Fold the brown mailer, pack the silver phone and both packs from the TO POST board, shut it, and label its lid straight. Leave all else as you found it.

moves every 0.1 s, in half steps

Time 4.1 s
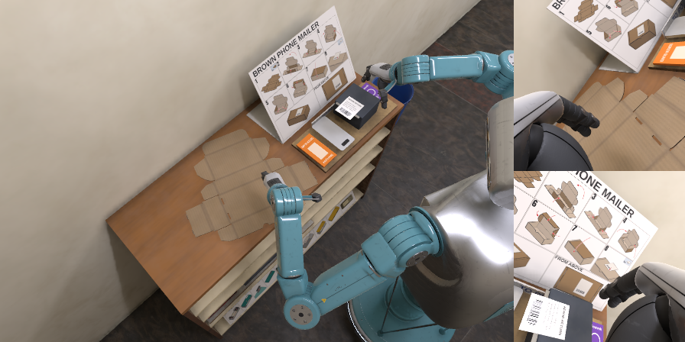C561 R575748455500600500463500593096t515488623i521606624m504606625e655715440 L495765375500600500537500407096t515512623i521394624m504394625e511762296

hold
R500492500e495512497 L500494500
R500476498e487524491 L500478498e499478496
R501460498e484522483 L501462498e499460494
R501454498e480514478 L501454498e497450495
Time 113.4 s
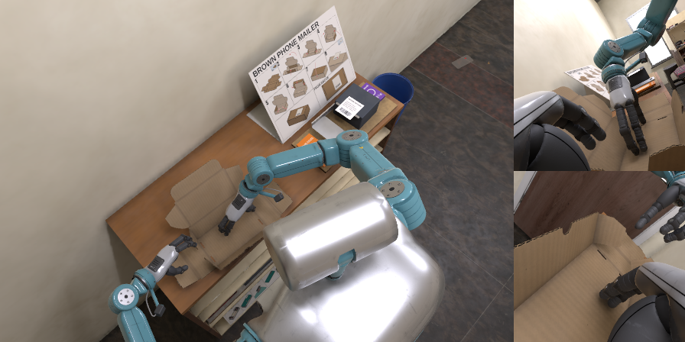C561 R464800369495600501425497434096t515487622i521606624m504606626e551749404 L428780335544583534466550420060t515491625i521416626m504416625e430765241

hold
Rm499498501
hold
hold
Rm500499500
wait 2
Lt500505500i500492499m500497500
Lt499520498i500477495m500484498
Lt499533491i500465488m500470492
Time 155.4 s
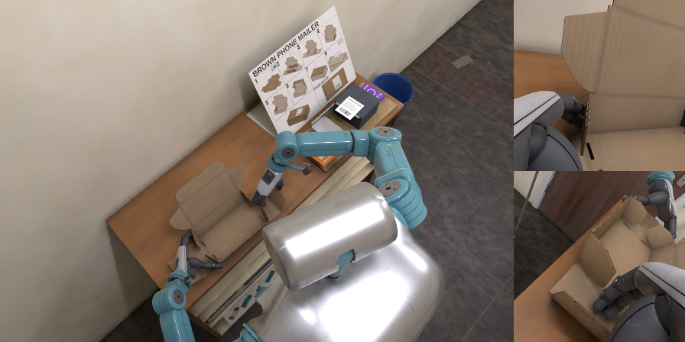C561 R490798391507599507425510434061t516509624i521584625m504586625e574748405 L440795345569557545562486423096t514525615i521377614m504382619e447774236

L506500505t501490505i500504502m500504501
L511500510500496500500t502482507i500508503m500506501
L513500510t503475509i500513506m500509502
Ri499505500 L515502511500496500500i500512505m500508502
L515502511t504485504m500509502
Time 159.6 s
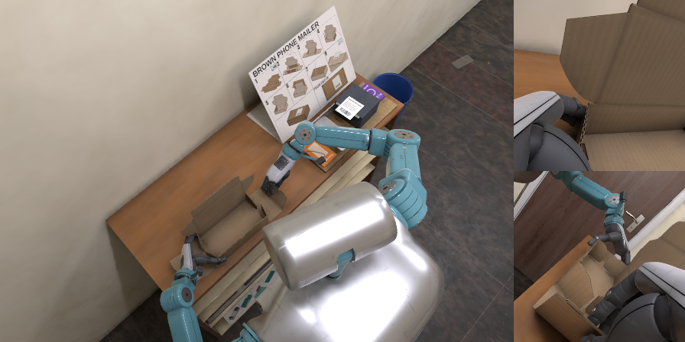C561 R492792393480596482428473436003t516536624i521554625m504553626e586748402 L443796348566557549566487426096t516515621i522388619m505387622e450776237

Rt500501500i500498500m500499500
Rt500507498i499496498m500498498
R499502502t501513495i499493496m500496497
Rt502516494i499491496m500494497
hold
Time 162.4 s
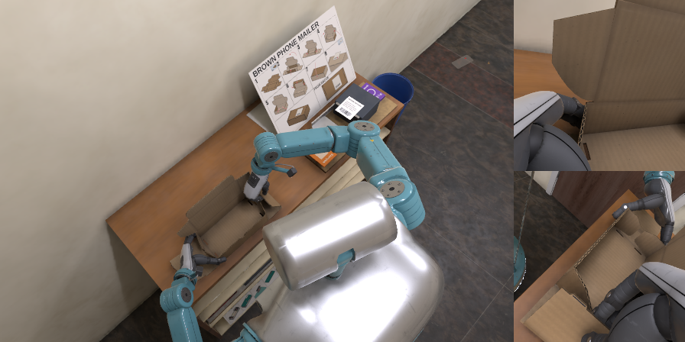C561 R483786385523595520428530437000t515539623i521552625m503552626e556743408 L443796347566557549565487425096t515515620i521387619m506387622e450776237

R478500481519500478500
R478498481517500482500
R484498486512500488500
hold
hold
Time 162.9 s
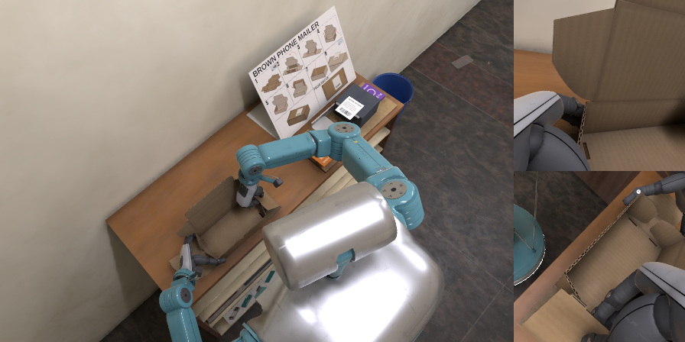C561 R481786383536588532434548443000t515538624i521552625m503552626e544742406 L442796347566557549565487425096t514516620i521386619m506386622e450776237

hold
R489494490504498495500
R483490485510498489500
R480490482511500485500 Lt502491503i500509503m498512502
R478490481511500485500
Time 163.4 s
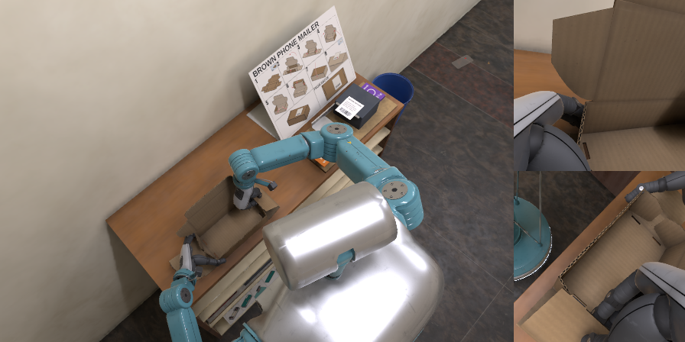C561 R479784382542583537437556445000t515538624i521552625m503551626e537740404 L442796347566557549565487425096t514518619i521386619m506386622e450776237

R479492479513498486500e446480483
R482494483513500486500t501515495m501492496e451474486 Lt500489503
R483496485510500487500e454476485 Li500505502
R483498485510500487500e458478482
R484498486509500491500e463478485
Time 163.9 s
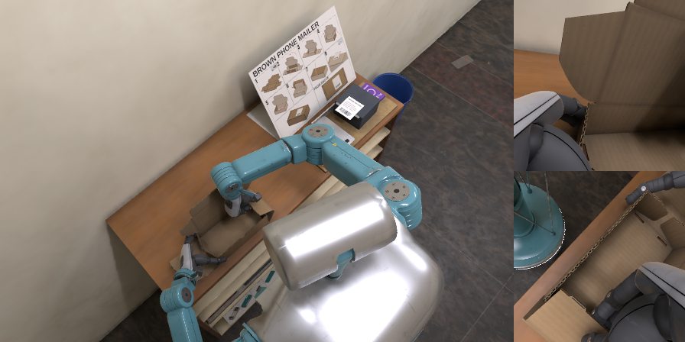C561 R475783377552573545446569452000t515539624i521552625m504552626e524735400 L443796347566557549566487426096t516515620i522389620m505388622e450776237

R484498486508500493500e469482485
R484500486507500494500e470484484
R484500486505500494500e472484485
hold
Lt499491502m499512502
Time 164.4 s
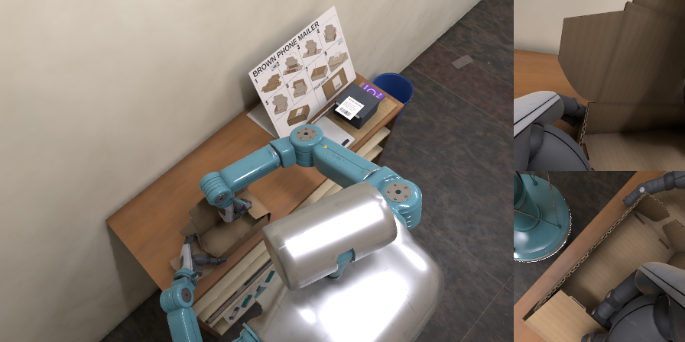C561 R472782375556567549450575456000t515538624i521552625m504551626e517731396 L443796347566557549565487425096t516515621i522389620m505388622e450776237

hold
hold
R492500494t501508498i500496499m501496498
R490502493498500504500t499500500i500499500m500499500e496488500
R506500507490500513500t500499500i500501500m500501500e528484529
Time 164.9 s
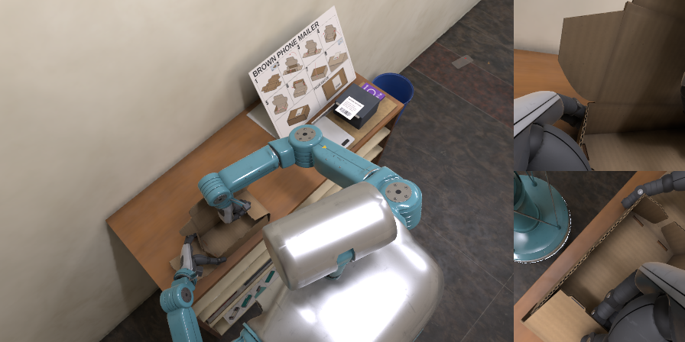C561 R471783374556567549449574456000t515537624i521552625m504552626e517730396 L443796347566557549565487426096t516515621i522389620m505388622e450776237

R526496525480500524500t500501499i500500499m500500499e569492555
R533494533474500527500t500501499i500500499m500500499
R530496530474500527500t500500499i500501500m500501500
R525496523474500527500t500493500i500509500m500510500
R522496519476500528500t500496500i500506500m500508499
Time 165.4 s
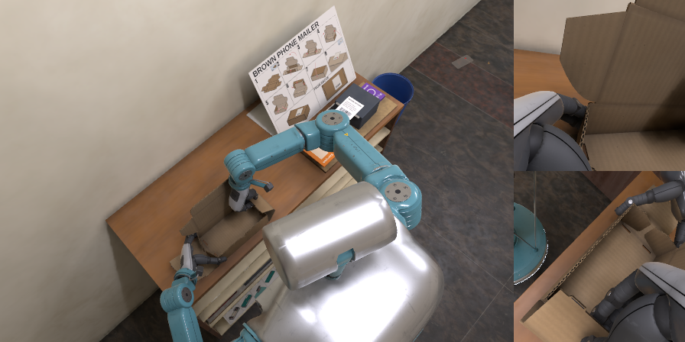C561 R477782380537587532435549442006t515534624i521555625m504556626e538731408 L443796348566557549566487426096t516515621i522389620m505388622e450776237

R519498520476500528500t501491501i500509501m500510500 Lt497491502i499507502
R519500520474500527500t501490500i500510501m500510500
R519500520474500527500t500492500
R519500520476500526500t500499500i500502500m500501500
R517502519476500526500t500496500i500505500m500504500
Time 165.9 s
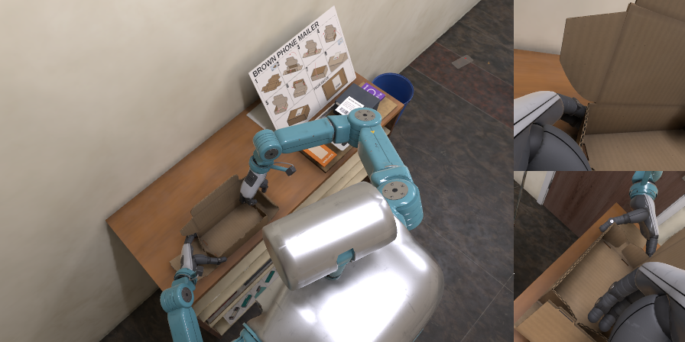C561 R481782384513599511426517435030t515523624i521568625m504569625e560735412 L443796348566557549566487426096t515515621i521389620m505388622e450776237

R514504518474500527500t500491500i500510500m500509500
R510504516474500527500t500490500i500511500m500511500
R508506515476500528500t500494500
R509508513476500528500t500498500
R509508513476500528500
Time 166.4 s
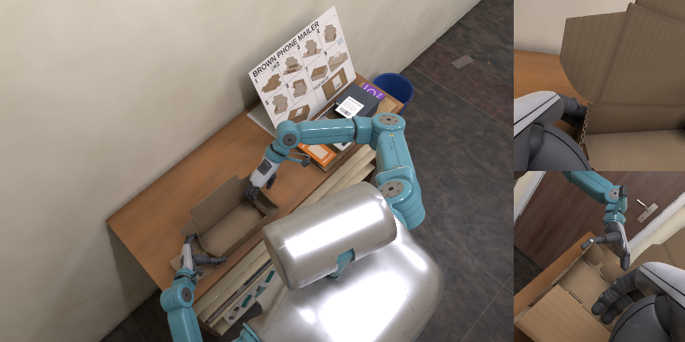C561 R483783387487598488426483435050t515514624i521579626m504579625e576739409 L443796348566557549566487426096t515515621i521389620m505388622e450776237

R507508512476500528500t500494500i500506500m500506500
R506508512475500526500t500490500i500510500m500510500
R504510511475500526500
R503510508476500528500
R501510507476500528500e508532477
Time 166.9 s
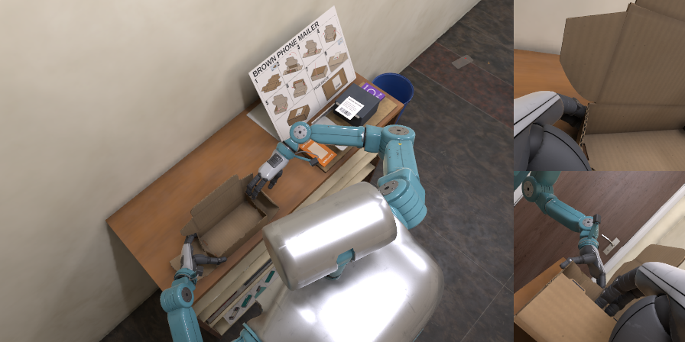C561 R484785389463587467435451443069t515505624i521588626m504589625e583747404 L443796348566557549566487426096t515515621i521389620m505388622e450776237

R501512507476500528500t500498500i500502500m501502500
R497512505476500528500t500493500i500507500m501507500
R496514500476500528500m500506500
R494514499476500528500
R493514497477500525500
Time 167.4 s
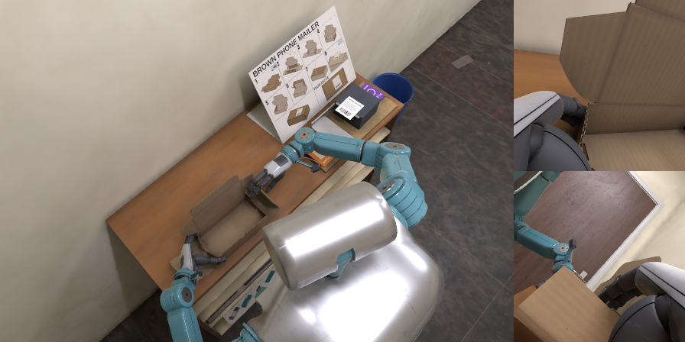C561 R482787389443565450452424457083t515498624i521595626m504595625e580758396 L443796348566557549566487426096t515515621i521389620m505388622e450776237

R495510497486502516500
hold
hold
hold
R493498497496498505500
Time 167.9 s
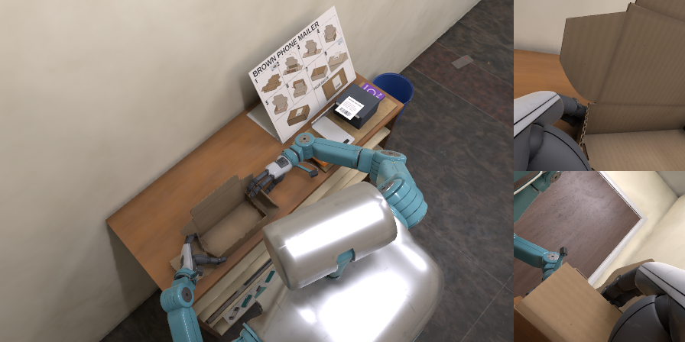C561 R481788388438557446457418462083t515497624i521595626m504595625e578761394 L443796348566557549566487426096t515515621i521389620m505388622e450776237

R486494491491498509500e480522482
R486490491490500511500e482524476
R492486494490500513500e488520479
R495480497487500514500e485520480
R495480497487500514500t500501500e482524476
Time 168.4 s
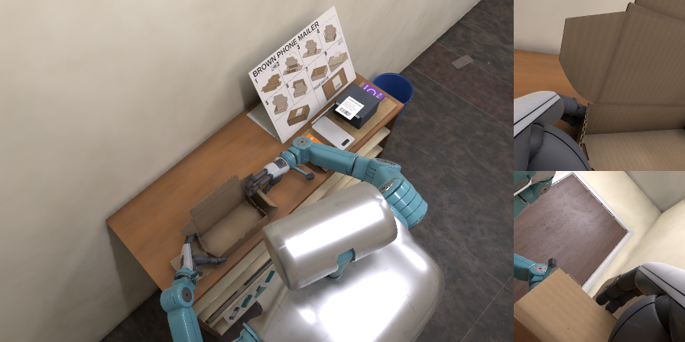C561 R479784387433545441466411470084t515497624i521595626m504595625e574766389 L443796348566557549566487426096t515515621i521389620m505388622e450776237

R493480497487500514500e481520475
R490482493488500512500i500498500m500497500e481518480
R486484491490500513500t500505501i500499500m500499500e479516479
R485488491490500513500t500510502i500497501m500498500e476516480
R488494492t500509501e483510485
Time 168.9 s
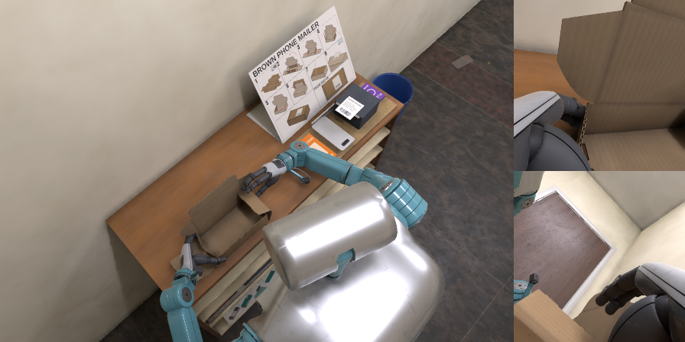C561 R476779385428531437477405480081t515498624i521594626m504594625e568771383 L443796348566557549566487426096t515515621i521389619m505388622e450776237

Rt500508501i500497500
Rt501508501i500497500m500499500
Rt501508501i500497500m500498500
Rt501509500i500497500m500498500
Rt501509500i500497500m500498500
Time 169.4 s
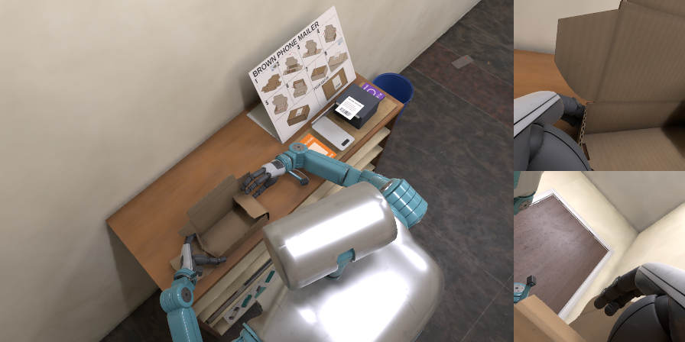C561 R475779384428530437478405480071t515504625i521589626m504592625e568771382 L443796347566557549566487426096t515515621i521389619m505388622e450776237

Rt501510500i500496500m500497500
Rt501511500i500495500m500495500 Lt499484503i500513504m500515503
Rt500496499i500503499m500500499 Lt499474504i500519505m500519503
R500502500t500496499i500504499m500500499 Lt499473504i499520505
R499504502t500498499i500502499m500499500
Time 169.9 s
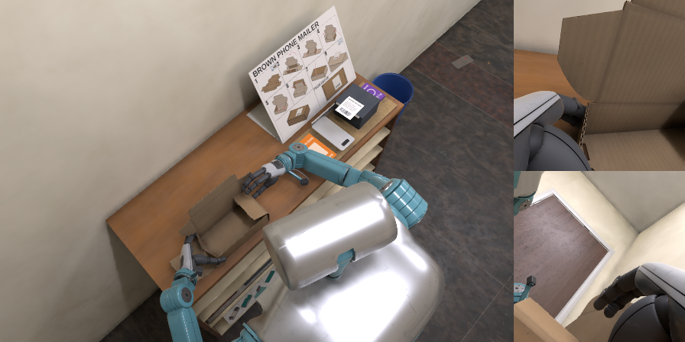C561 R476779384428530437478405480069t515504624i521588626m504589625e568771382 L443796347566557549566487426096t515514621i522390620m506388623e451776237

R499506502t500505500i500496500m500495501
R500508500t500509500i500495500m500497500
R500508500t500518500i500489500m500494500
R500508500501500498500t501529496i500482498m500491498
R496508498504500497500t502529495i500483498m500489499 Lt500486503i499510503m499511502
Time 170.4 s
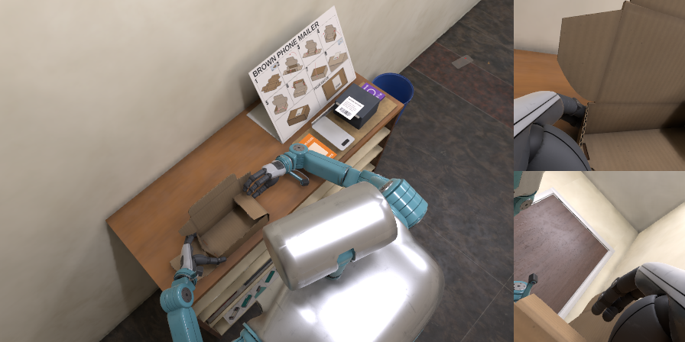C561 R476781385428530437477405480046t514517624i521575625m504581625e567771382 L443796347566557549566487426096t515514621i522390620m506388623e450776237

R495508496504500495500t501497500i500504500m500499500 Lt500499500i500501500m500501500
R495506496506500492500i500509502m500501502 Lt500501499i500500499m500500499
R494504495511500485500t500484502m500502501 Lt500502499i500500499m500500499
R494504495515500483500t500492501i500501500m500499500 Lt499502498i500499499m500499499
R495504496517500484500m500499500 Lt499502498i500498499m500499499
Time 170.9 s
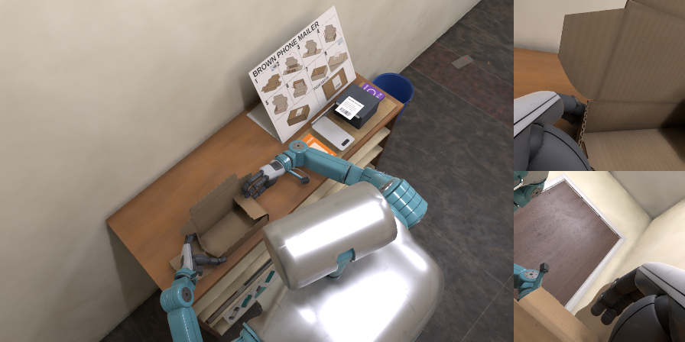C561 R475783384432543440468410472049t515513624i521577626m504578625e570770384 L443797348567557548565487426096t515517620i522386617m506384621e450776238

R495504496514500484500 Lt499502499
R495502496514500484500t500501500 Li499500500m499500499
R495502496513500486500t500503500i500499500m500499500
R495504496517500488500t500509499i500496499m500498499
R496504494518500491500e512484517 Li499502501
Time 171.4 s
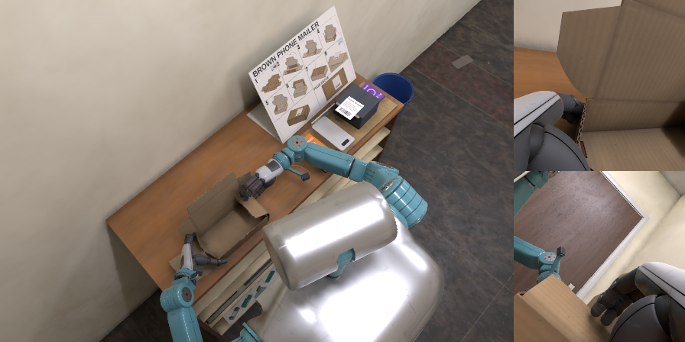C561 R474784383439559447456419460047t515514625i521575625m504576625e573767388 L443797347567557548565486426096t514520618i521384616m505383619e450776238

R496502494518500491500t500507499i500497500m500498500 Lt500498500i500502501
R496502494518500491500t500505499i500497500m500498500 Lm500500501
R497504496518502491500t500499501i500503501m500501501 Lt500497501i500502501
R497504496518502491500 Lt501498501
R495504496518502491500t500498501 Lt502498501
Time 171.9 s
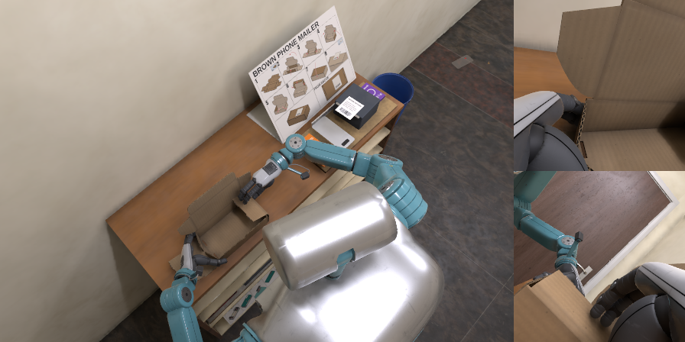C561 R474786383444572459449431448042t515518625i521575625m504575625e576763392 L443797347567557548565486426096t515519618i521385617m505383620e450776238

R496504494518502491500 Li500503501
R498504495518502491500 Lt501498501
R497504496518502491500 Li500503502
R495504497518502491500t500501500i501500500
R495506496520502490500i501499500m500499500 Lt500497502
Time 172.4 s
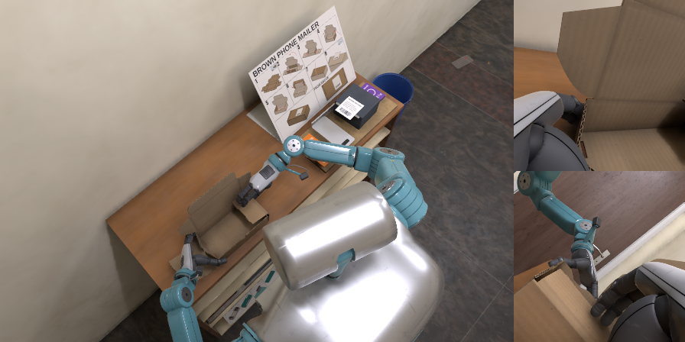C561 R473787382451583472442445439044t515517625i521576625m504576626e577759395 L443797347567557548565486426096t516519618i522385617m505383620e450776238

R494508493527504486500t500502500
R495508496526506488500t500502499i500499500
R496504498514504493500 Lt500496501
hold
Lt500496501
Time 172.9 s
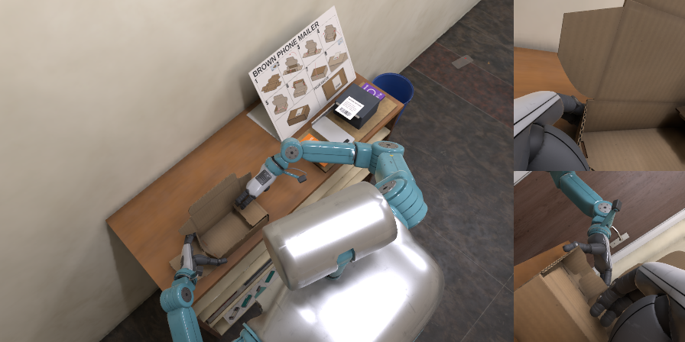C561 R472789382457589487437460434042t515518624i522575625m504575626e576756398 L443797347567557548565486426096t515518619i522385617m505383620e450776238

hold
R500502500502500501500m500499500 Li499503501
R496506498512502494500t500504500i499497500m500498500
R493508497522504486500t500506499i499495499m500497499
R493508497524506482500 Li500503501
R495508497522506482500t500505499i500496499m500498499 Li500502500
